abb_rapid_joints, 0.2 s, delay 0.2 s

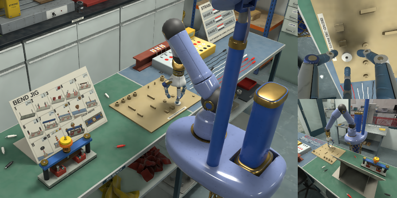R joints -6 41 -45 121 49 38 -32, 393 -204 61, 0 0 -100, 76 -65 0, 56, tips 0 -36 146, 31 18 147, -31 18 147. Torso joints 595. Base. Camera -542 1180 1218, 51 -63 -58, -75 -66 5
MoveAbsJ [-6.1,41.5,-45.3,120.7,48.9,38.3,-32.2], vmax, fine, tool0;
g_MoveTo 55.6;
Set_thumb [0.0,-35.7,146.2];
Set_index [31.3,18.0,146.6];
Set_middle [-30.7,18.1,146.9];
Set_torso [595.4];
Set_base [0.0,0.0,0.0];

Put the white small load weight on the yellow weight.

MoveAbsJ [-2.4,43.7,-43.3,119.4,50.9,36.8,-34.7], vmax, fine, tool0;
g_MoveTo 55.5;
Set_thumb [0.0,-35.9,146.1];
Set_index [31.3,18.1,146.6];
Set_middle [-31.0,18.4,146.8];
Set_base [0.0,-0.1,0.0];
